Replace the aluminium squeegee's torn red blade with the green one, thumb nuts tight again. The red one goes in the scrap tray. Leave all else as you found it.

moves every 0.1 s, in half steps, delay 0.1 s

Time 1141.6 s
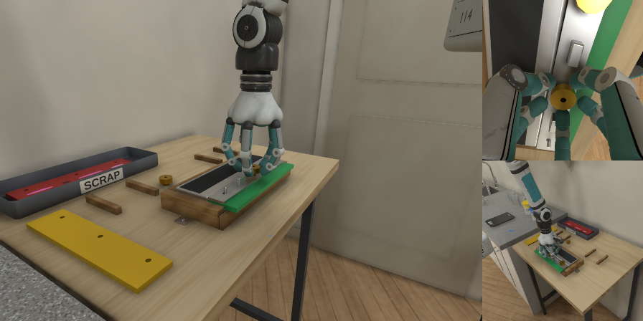C519 R506545386500600500549500413033t500475646i523493647m515520647r485520647l476492646e536387368

R501500498499438502500t500504500i496501499m497496499r503496500l504502500
R502498501500482500500t500499500i498500499m499499499r500499499l500501500
R502498501500534500500t500502498i494502497m497495497r503496497l504502497
R500498500502578501500t500506496i489503494m494491494r507492494l509503495
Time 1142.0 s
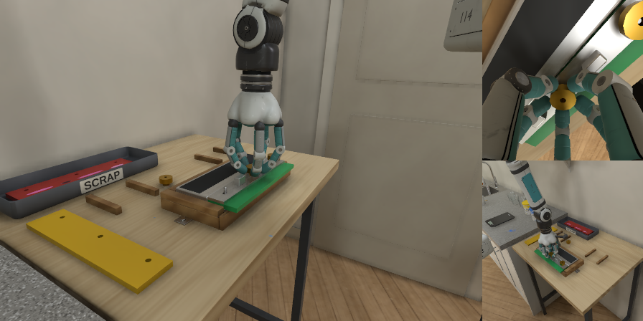C519 R506545386500600500562500421027t500478646i520493646m513517646r487517646l479494646e536387368

R501498498502596501500t500510495i485505492m491488492r509488492l513504493
R500498500500600500500t500509496i484506491m490488492r509487492l514504493
R502496501500600500500i483507490m489488491r509487492l514504492
R500496500500600500500
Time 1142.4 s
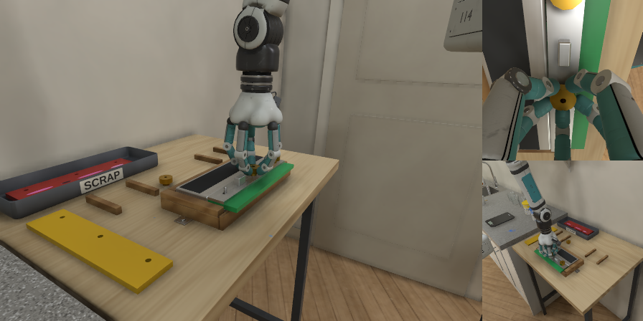C519 R506546386500600500492500400023t500481644i519493646m513515645r488516645l481495645e536387368

R500496500500602500500
R500496500500604500500m489488492r509488492l514503493
R500496500500604500500
R500496500500604500500
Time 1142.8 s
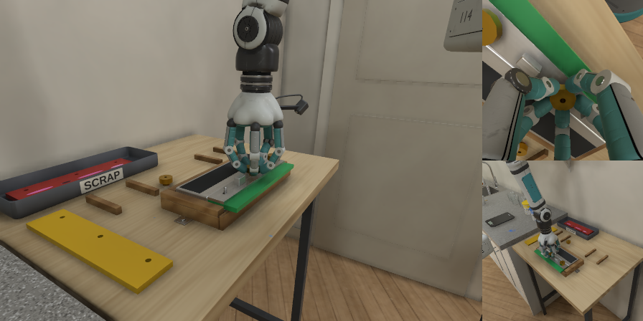C519 R506546386500600500424500435023t500481645i519492646m512515645r488516645l481495645e536387368

R500496500502604501500
R500496500502604501500
R500496500500606500500
R500496500500606500500
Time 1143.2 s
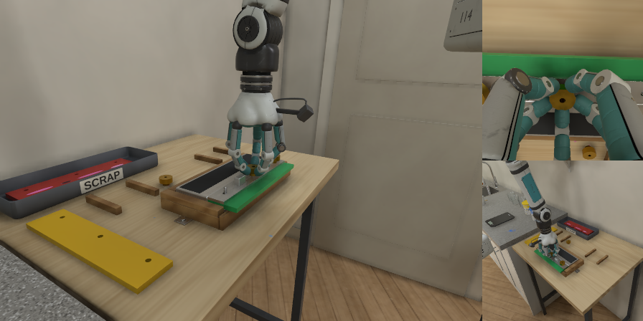C519 R506546386501600500400501508023t500481645i519492646m512515645r488515645l481494645e535387368

R502496501500604500500t500509495i484508491r510489492l515504492
R502496501499604502500
R502498501502606501500
R500496500502606501500
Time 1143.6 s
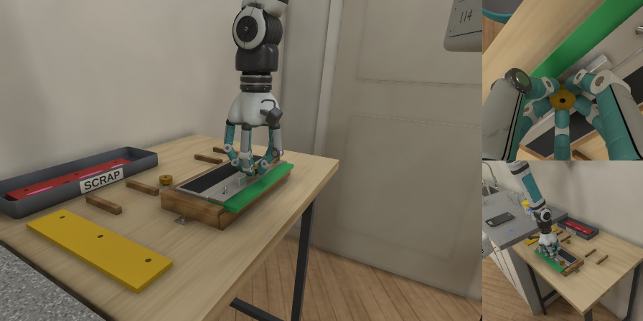C519 R506546386501600500436500577023t500481645i519493646m512515645r488515645l481494645e535387368

R500496500500606500500
R502498501500604500500
R502496501500604500500
R502496501500604500500
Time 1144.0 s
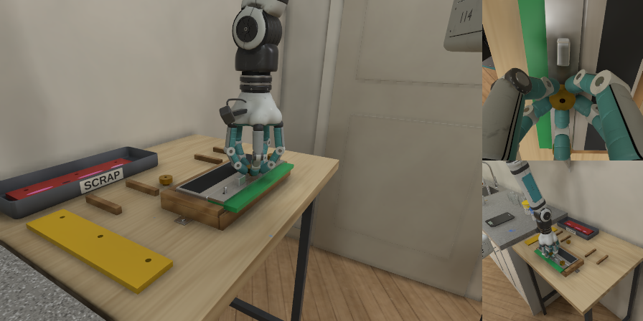C519 R506546386501600500510500599023t500481644i519493646m512515645r488516645l481494645e536387368

R502498501502606501500
R502498501502606501500
R502496501500604500500
R502496501500604500500
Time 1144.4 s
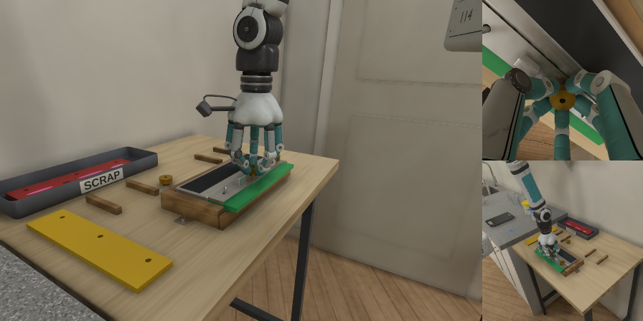C519 R506546386500600500578500562023t500481644i519493646m512515645r488516645l481495645e536387368

R502498501500604500500
R502496501500604500500t500505498i490505495m494493496r507493496l510502495
R502496501500606500500t500501499i498501499m499499499r501499499l502500499
R500498500500592500500t500499500i501500500m501500500r500500499l499500500
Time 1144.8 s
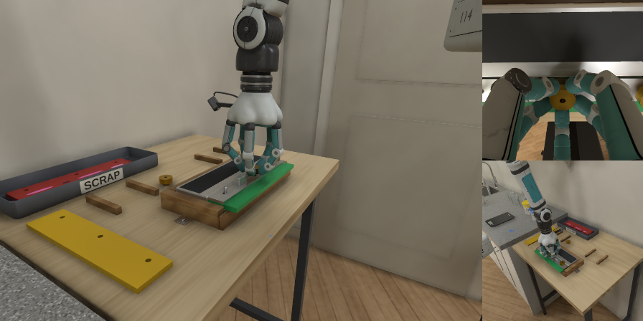C519 R506546386500600499599500488024t500481645i519493646m512516646r487516646l480495645e536387368

R503498499500552500500r500500499
R503498499t500499500i501500500m500500499l500499500
Rt500499500r499500500l500499500
R501498498500500500500t500498500i502499500m500502500r499501500l499498500
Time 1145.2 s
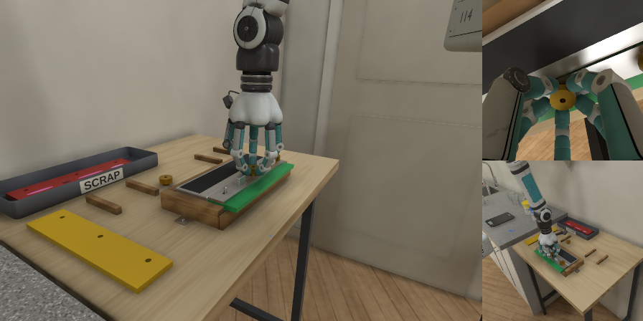C519 R506545386500600499594500465029t500478645i521492646m514518646r486518645l478494646e536387368

Rm500502500r499501500
Rt500499500
R503498499500486500500l499500500
R502498501500448500500
R502500501500412500500t500499501i502500500m501501500r499501500l499500500
R503500499500398500500t500498501m501502500r499502500l498499500
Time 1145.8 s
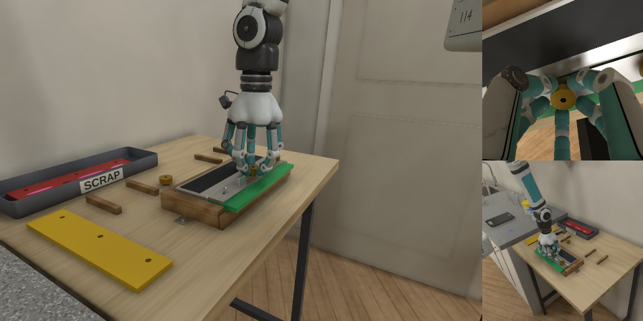C519 R506545386500600500600500491030t500478645i522492646m514519646r485519645l477493646e536387368

R503498499500396500500t500498501r500502501
R503498499499394502500t500498501i501500500m501502501r500502501l499499501
R502498501499394502500t500498501i501500500l499499501
R502498501500396500500
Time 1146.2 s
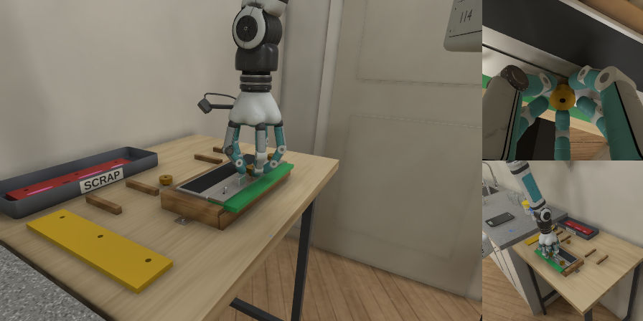C519 R506545386500600499576500565034t500475646i524492646m515521646r485521646l475492646e536387368

R502498501500396500500r499500500
R503500499500396500500t500499500
R503500499500396500500
R501498498499394502500
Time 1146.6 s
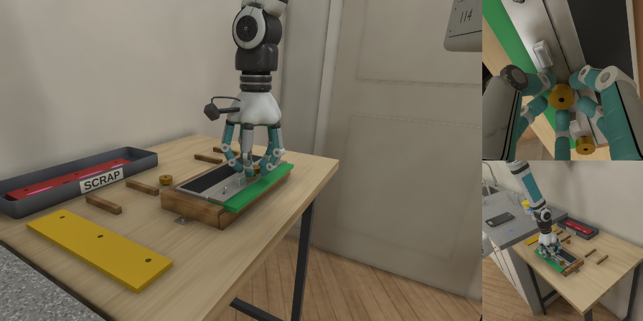C519 R506546386501600500507500600036t500474646i525492646m515521647r484521646l475492647e536387368

R500498500499394502500r500501500
R502498501500396500500
R503498499500396500500
R503498499500396500500
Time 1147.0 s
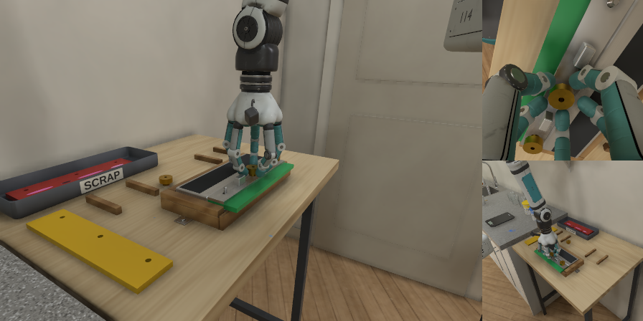C519 R506546386500600500441500581037t500474646i525492646m515521647r484521646l475492647e536387368

R503498499500396500500
R502498501500394500500
R502498501500394500500
R503500499500396500500
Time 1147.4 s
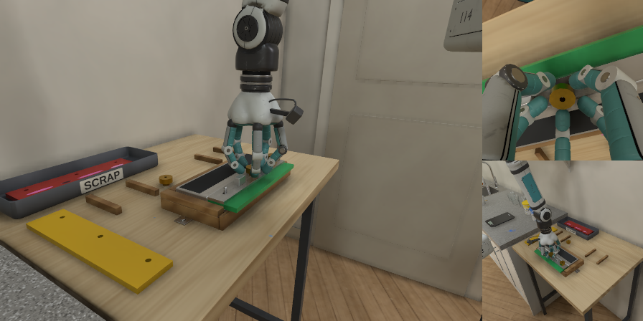C519 R506545386500600500400500505037t500474646i525492646m515521647r484522646l475492647e536387368

R501500498500396500500
R501498498500396500500
R502498501500394500500
R503498499500396500500
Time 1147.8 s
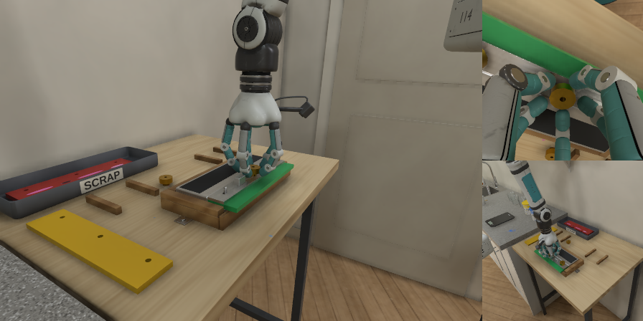C519 R506545386500600500427500432037t500474646i525492646m515521647r484522646l475492647e536387368

R503498499500398500500
R503498499500398500500
R502498501500400500500
R502498501499400502500m500499500
